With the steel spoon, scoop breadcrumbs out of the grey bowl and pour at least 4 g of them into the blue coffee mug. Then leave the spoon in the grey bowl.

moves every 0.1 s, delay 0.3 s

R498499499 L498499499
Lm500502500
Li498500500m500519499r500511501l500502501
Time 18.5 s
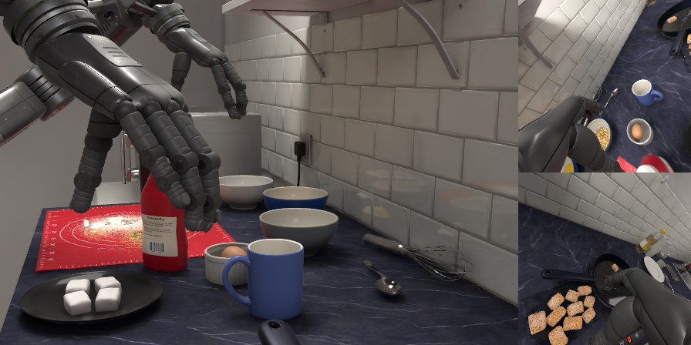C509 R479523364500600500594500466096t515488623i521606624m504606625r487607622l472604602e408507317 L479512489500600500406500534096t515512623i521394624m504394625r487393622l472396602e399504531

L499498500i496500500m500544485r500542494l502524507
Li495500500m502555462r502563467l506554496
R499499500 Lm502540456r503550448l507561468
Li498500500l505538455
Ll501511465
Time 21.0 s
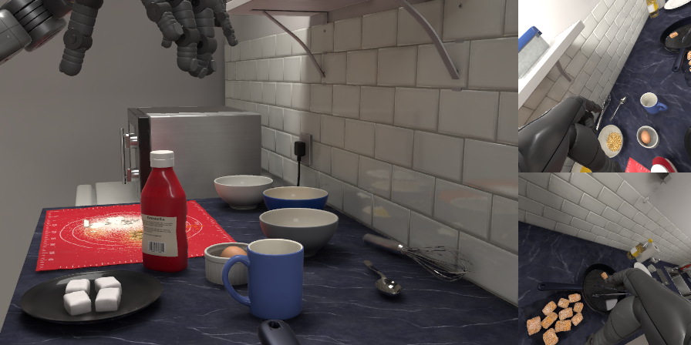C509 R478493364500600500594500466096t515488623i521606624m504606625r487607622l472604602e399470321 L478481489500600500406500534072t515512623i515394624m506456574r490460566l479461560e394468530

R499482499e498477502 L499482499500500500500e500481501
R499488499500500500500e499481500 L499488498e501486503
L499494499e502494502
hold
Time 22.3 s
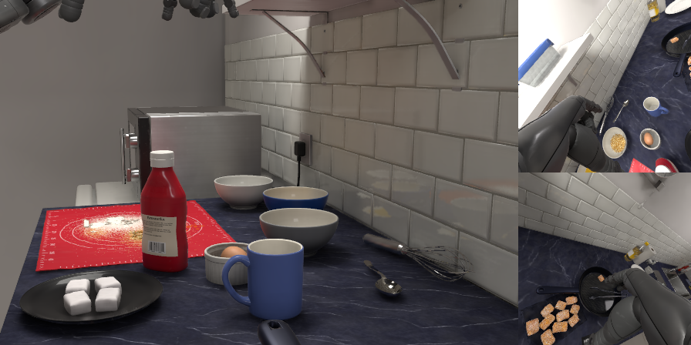C509 R479484364500600500594500466096t515488623i521606624m504606625r487607622l472604602e398459322 L479472489500600500406500533072t515512623i515394624m506456574r490460566l479461560e394458531

L499508514499495501500e494506505
L499510516499493501500e493508506
L499512518498492500500e494512507
L500515519498492500500e493516508
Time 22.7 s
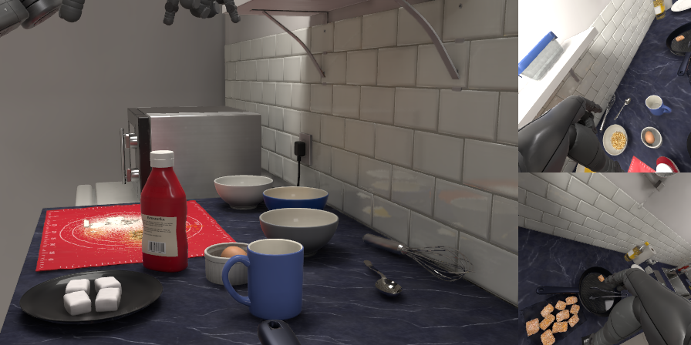C509 R479484364500600500594500466096t515488623i521606624m504606625r487607622l472604602e398459322 L479475494499600498404500528072t515512623i515394624m506456574r490460566l479461560e393460532

L501518520497492501500e494515507
L501521519497492502500e496517507
L502523518497491502500e497520507
L502525515497492502500
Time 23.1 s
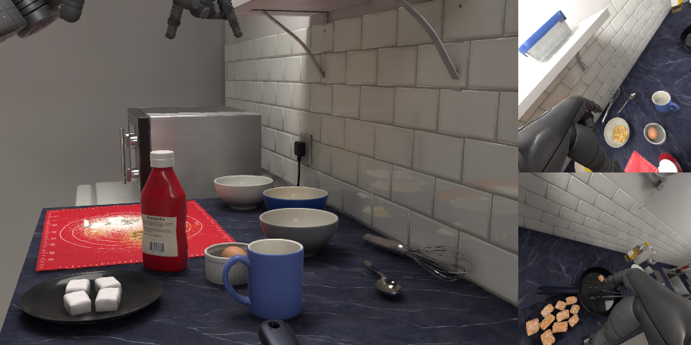C509 R479484364500600500594500466096t515488623i521606624m504606625r487607622l472604602e398459322 L479482502499600494401500517072t515512623i515394624m506456574r490460566l479461560e391466535

L503528512497492502500e500521505
L505529508498493502500e501521504
L506529504498493502500e504522503
L508529500498494502500e506523502
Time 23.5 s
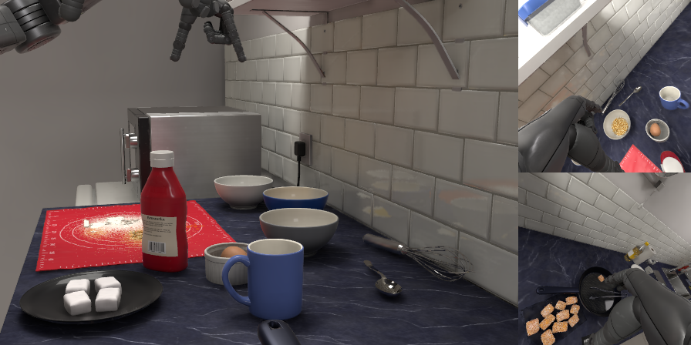C509 R479484364500600500594500466096t515488623i521606624m504606625r487607622l472604602e398459321 L481492507497599490400498507072t515512623i515394624m506456574r490460566l479461560e390474537

L509529495498495501500e510520500
L510529491499496501500e512519499
L511526486500497501500e515517498
L512523482501499501500e516514496
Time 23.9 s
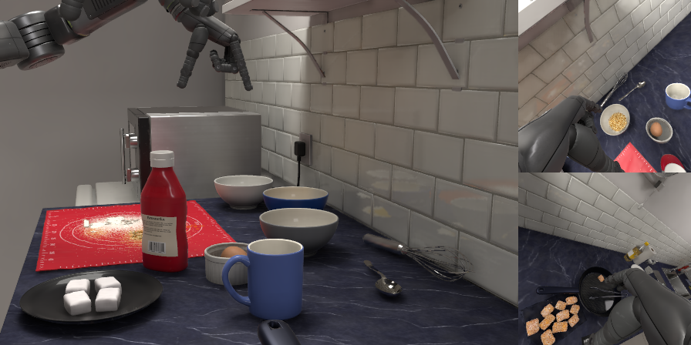C509 R479484364500600500594500466096t515488623i521606624m504606625r487607622l472604602e398459321 L484504508496599486400496499072t515512623i515394624m506456574r490460566l479461560e392482538

L513520480502499500500e517511494
L513517478503499499500e517509493
L513513477504500499500e518508493
L512509476504501498500e519506492
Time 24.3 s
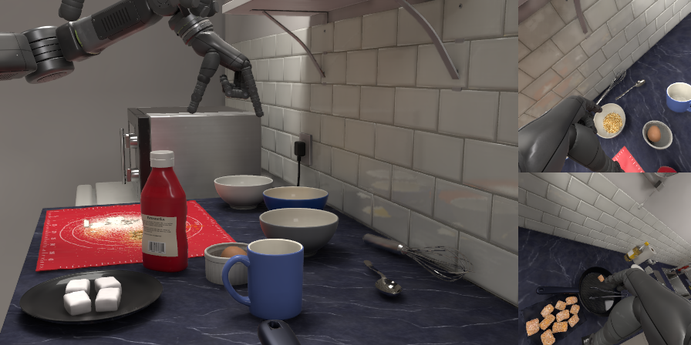C509 R479484364500600500594500466096t515488623i521606624m504606625r487607622l472604602e398459321 L490515501495599487400495496072t515512623i515394624m506456574r490460566l479461560e398488537

Re501499502 L512506477505501497500e517499492
Re501500503 L512503478505501497500e515494492
L512498479506501496500e515492491
L513496478508501495500e517489490
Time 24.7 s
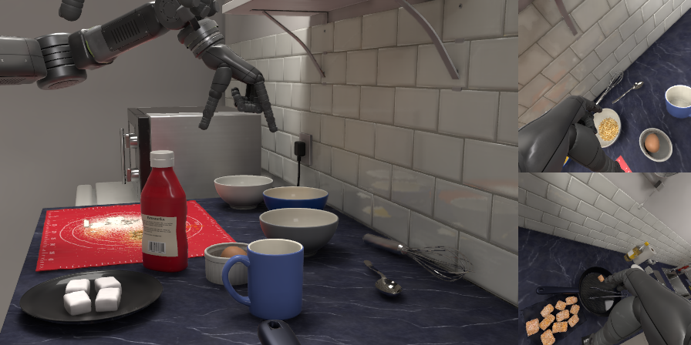C509 R479484364500600500594500466096t515488623i521606624m504606625r487607622l472604602e398458321 L495519493497600492400496496072t515512623i515394624m506456574r490460566l479461560e405491533

Re501498502 L511494481508501494500e514487491
L508495486507500495500e509489493
L507493489506500495500e509490493
L506491492506500496500e506490495
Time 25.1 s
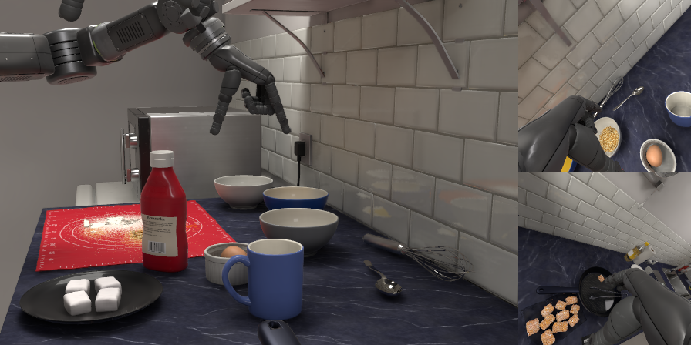C509 R479483364500600500594500466096t515488623i521606624m504606625r487607622l472604602e398458321 L500518486502600501400502497072t515512623i515394624m506456574r490460566l479461560e411487530

L505491494505500496500e506490495
L504492495505500496500e504490496
L503492495504500496500e504491496
L502493497504499497500e502491497
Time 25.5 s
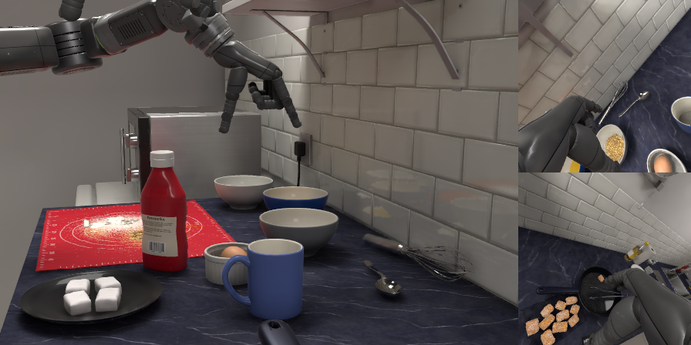C509 R479484364500600500594500466096t515488623i521606624m504606625r487607622l472604602e398458322 L503516483508599509400509498072t515512623i515394624m506456574r490460566l479461560e414483528

L501494498503499497500
L500495499502500498500
hold
L499497499501500500500
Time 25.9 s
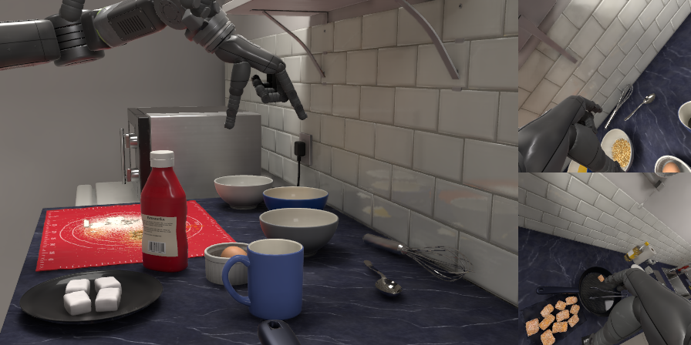C509 R479484364500600500594500466096t515488623i521606624m504606625r487607622l472604602e398458322 L505514483513598514401513498072t515512623i515394624m506456574r490460566l479461560e415479527

hold
hold
hold
hold
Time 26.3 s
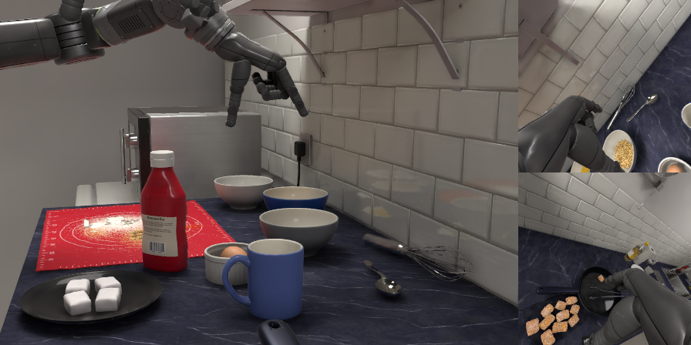C509 R479484364500600500594500466096t515488623i521606624m504606625r487607622l472604602e398458322 L505513483513598515401514498072t515512623i515394624m506456574r490460566l479461560e415479526

hold
L497498499
L497497498
hold
L498498499
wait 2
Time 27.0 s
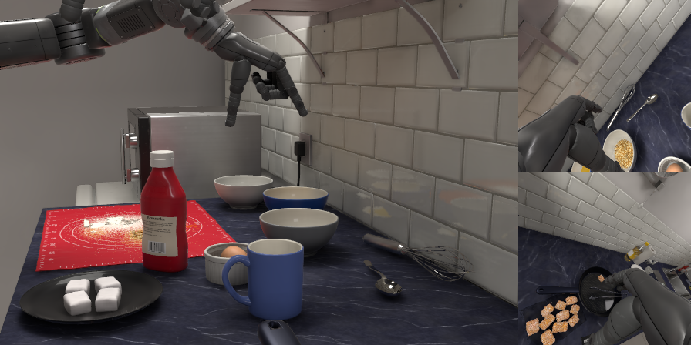C509 R479484364500600500594500466096t515488623i521606624m504606625r487607622l472604602e398458322 L505513482513598515401514498072t515512623i515394624m506456574r490460566l479461560e415479526

L501500499t500496501i500503501
L504502498500500499500t500491502i500509502
L508506497500499499500t500489501i500511501
L512509496501498499500t500488500i500512499
L517512495501498499500t500490496i500511493
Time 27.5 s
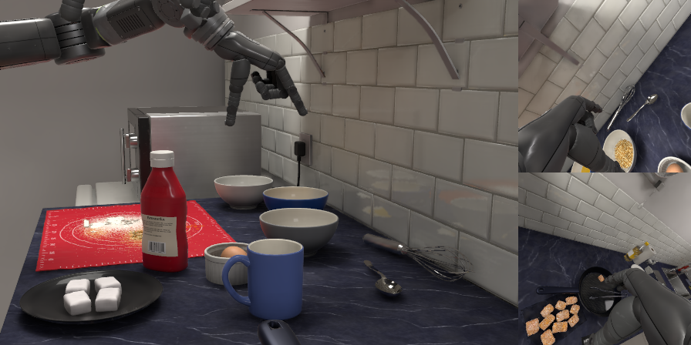C509 R479484364500600500594500466096t515488623i521606624m504606625r487607622l472604602e398458322 L506513482514598515401514498065t515508624i515398625m506456574r490460566l479461560e416479526

L521515493501498498500t500490490i500512485
L526518492501497497500t500488483i500511484e519496483
L529521491501497497500i501510489e522495479
L532523491501497497500t501490491i502510496
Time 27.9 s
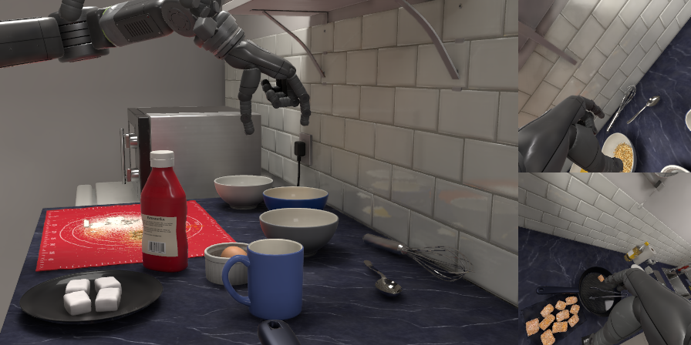C509 R479484364500600500594500466096t515488623i521606624m504606625r487607622l472604602e398458322 L512517481514598516401515496044t515495623i516414621m506456574r490460566l479461560e420478522

L532526492501496497500t501489497i501510500
L531527492501496497500t501489499i500505500
L529527492502497498500i500504500
L528528492502497498500t500501499i501504498m500500499r500500499l500500499
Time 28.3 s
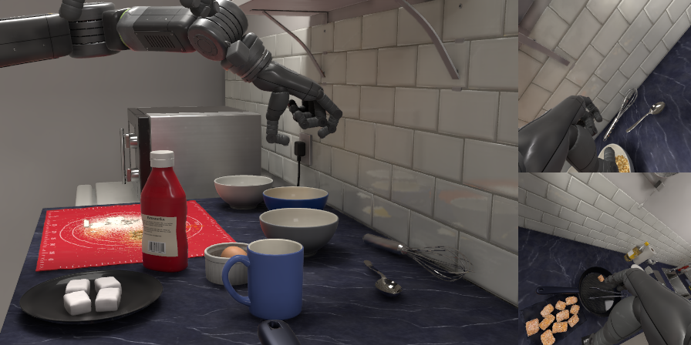C509 R479484364500600500594500466096t515488623i521606624m504606625r487607622l472604602e398458322 L524527478516597518402518492024t516482607i517428607m506456574r490460566l479461560e429477513

L527529492501497497500t500506500i500502500m501500500r500499500
L526530492501497497500t500501500m500500501e520514468
L524529493501498497500t501497500i500500501m500500501e518516469
L520528494501498498500e515518471
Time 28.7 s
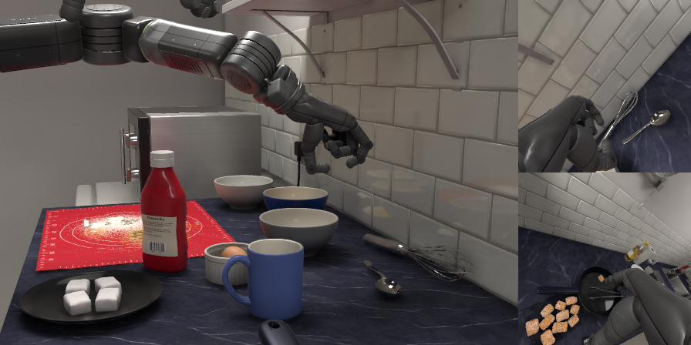C509 R479484364500600500594500466096t515488623i521606624m504606625r487607622l472604602e398458322 L538540475518596521403521487016t517476606i518434607m506457573r490460566l479461559e438481502

L516528495501498498500t500497499i501504499r500500499e512520473
L513528496t500492497i501509496m500500497r500500497l500500498e511520474
L510526497500499499500t500499500i500501499m500499500r500501500l500500501
L507525498t500501501i499496501m500500501l500500501
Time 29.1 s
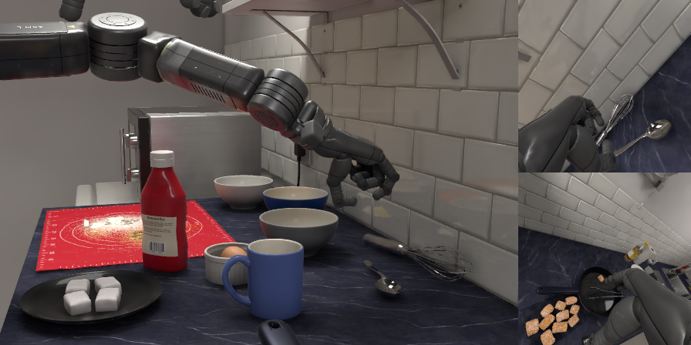C509 R479484364500600500594500466096t515488623i521606624m504606625r487607622l472604602e398458322 L546551473519595523404523485013t518473606i518434608m506457574r490459566l479461559e445488490

L505524498i499495502
L503521498
L502518498
L501513499
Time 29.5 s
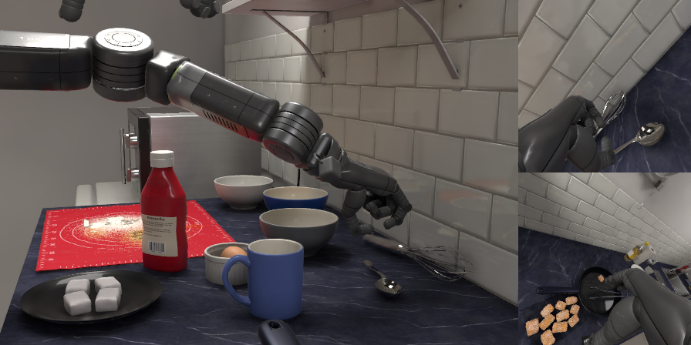C509 R479484364500600500594500466096t515488623i521606624m504606625r487607622l472604602e398458322 L550562472520595523404524484010t517471606i518435607m506457574r490460566l479461559e447496483

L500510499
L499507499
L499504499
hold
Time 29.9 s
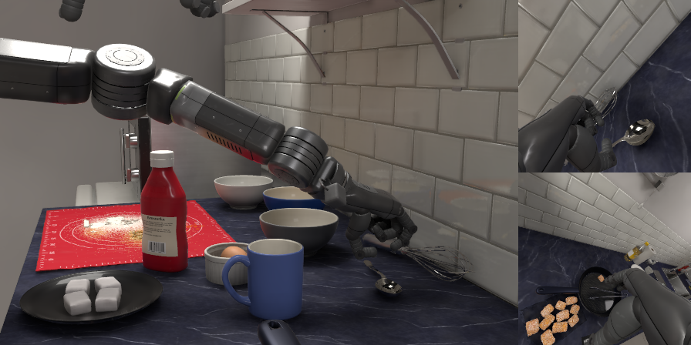C509 R479484364500600500594500466096t515488623i521606624m504606625r487607622l472604602e398458322 L552569471520595523404524484011t517472606i517434607m506457574r490460566l479461560e448501479

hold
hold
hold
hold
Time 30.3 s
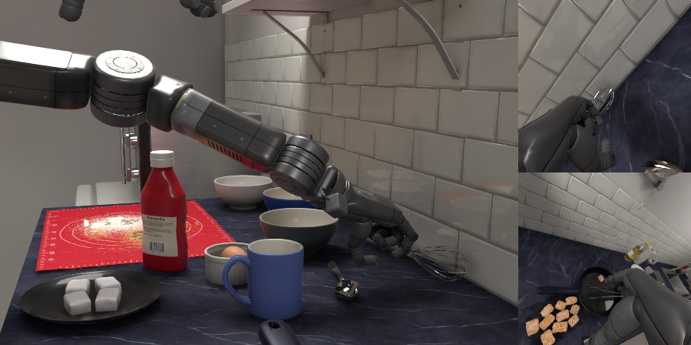C509 R479484364500600500594500466096t515488623i521606624m504606625r487607622l472604602e398458322 L552571471520595523404524484011t517472606i517434607m506457574r490460566l479461560e448502477

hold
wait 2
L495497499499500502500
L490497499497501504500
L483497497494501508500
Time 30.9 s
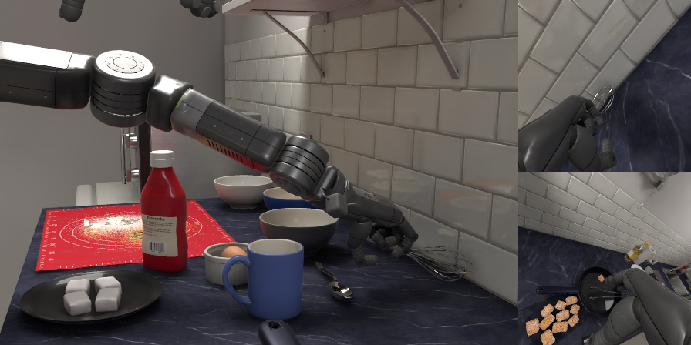C509 R479484364500600500594500466096t515488623i521606624m504606625r487607622l472604602e398458322 L552571471520595523404524484011t517472606i517434607m506457574r490460566l479461560e448502478

L477498496492502512500
L474498495490502515500
L472499495490502515500
L472501494490502514500
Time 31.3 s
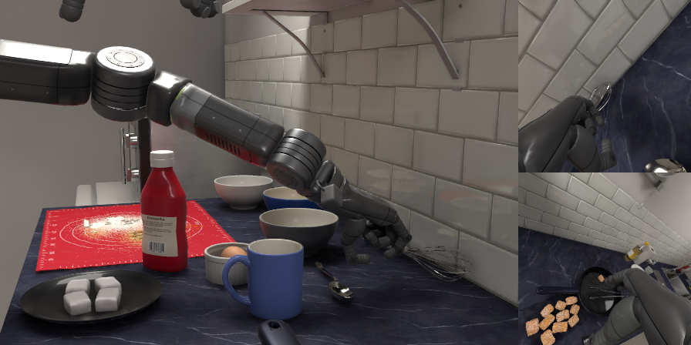C509 R479484364500600500594500466096t515488623i521606624m504606625r487607622l472604602e398458322 L547571470510598516402513484011t517472606i517434607m506457574r490460566l479461560e447499483

L474503494491502513500e496498511
L478506495493502511500e497499506
L483508496495502508500
L490510498
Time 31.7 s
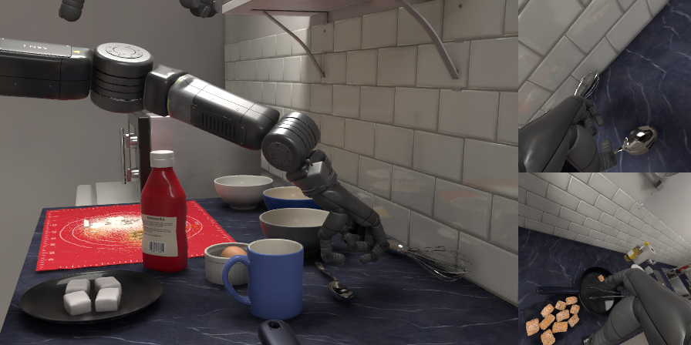C509 R479484364500600500594500466096t515488623i521606624m504606625r487607622l472604602e398458322 L536572468492600503401492486011t517472606i517434607m506457574r490460566l479461560e445498490

L495512499499500502500
L498511499
L499509498
L499507498500501500500
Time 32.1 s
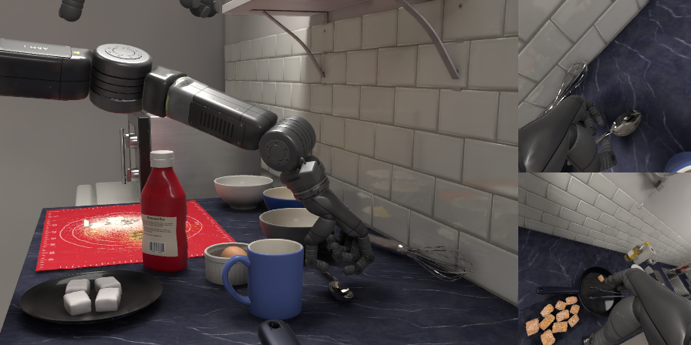C509 R479484364500600500594500466096t515488623i521606624m504606625r487607622l472604602e398458322 L531577467484599498402484488011t517472606i517434607m506457574r490460566l479461560e444499491

L498505496
L499501493499502499500
L500499490498503499500
L501499488497504499500
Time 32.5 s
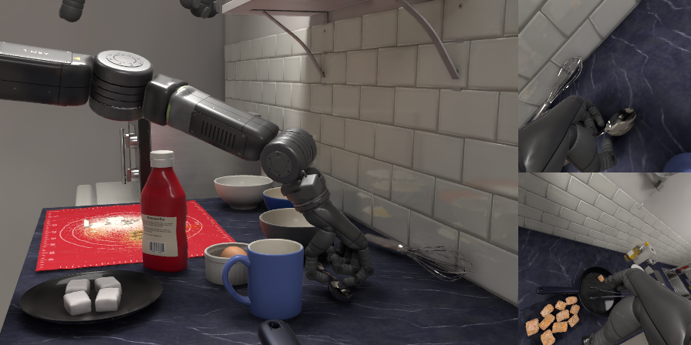C509 R479484364500600500594500466096t515488623i521606624m504606625r487607622l472604602e398458322 L531580466483599498402483489011t517472606i517434607m506457574r490460566l479461560e445501489

L501499487497504500500
L502499486497505500500
L502498486497504500500
L502498484496504500500
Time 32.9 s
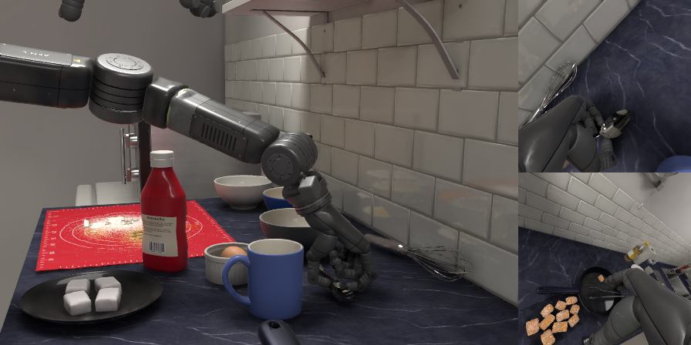C509 R479484364500600500594500466096t515488623i521606624m504606625r487607622l472604602e398458322 L532581462484599496401484494011t517472606i517434607m506457574r490460566l479461560e445503487

L502498484497503500500
L503498484497502499500
L503498483498501499500
L503498483
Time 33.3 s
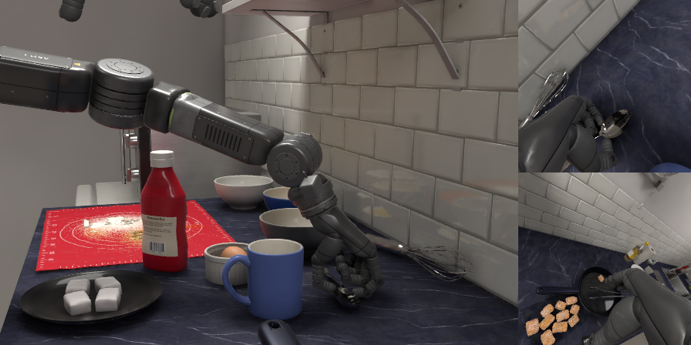C509 R479484364500600500594500466096t515488623i521606624m504606625r487607622l472604602e398458322 L534581456483598492401483500011t517472606i517434607m506457574r490460566l479461560e446505483

L502498482500498500500
L502498485501496500500
L502498485501495500500
L502498487502495500500
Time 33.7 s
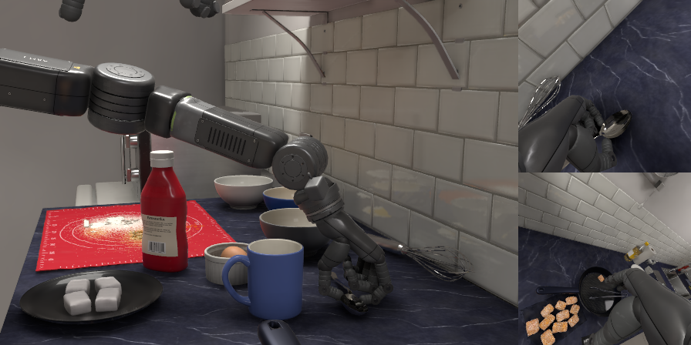C509 R479484364500600500594500466096t515488623i521606624m504606625r487607622l472604602e398458322 L536581449484598490401484501011t517472606i517434608m506457574r490460566l479461560e447506478

L501497488502495500500
L500496492502496500500
L499495497
L498493503501498499500
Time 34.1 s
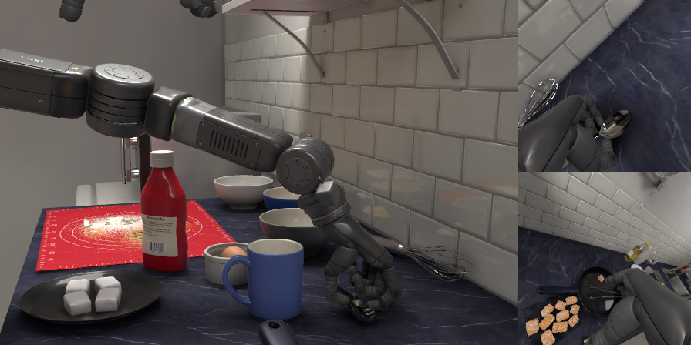C509 R479484364500600500594500466096t515488623i521606624m504606625r487607622l472604602e398458322 L537581444484598491402484494011t517472606i517434608m506457574r490460566l479461560e448506471

L496491508
L495489513502498499500
L494487516503497498500e500486518
L494485519504495497500e497482521
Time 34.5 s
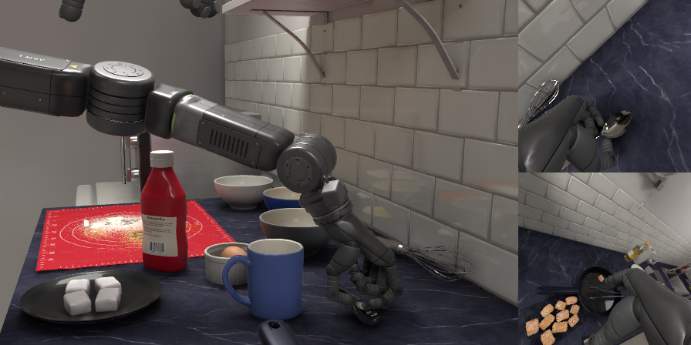C509 R479484364500600500594500466096t515488623i521606624m504606625r487607622l472604602e398458322 L537578445485599492402484490011t517472606i517434608m506457574r490460566l479461560e448505472

L493485521505495496500
L493488522504496497500
L494492522503497498500
L495497523
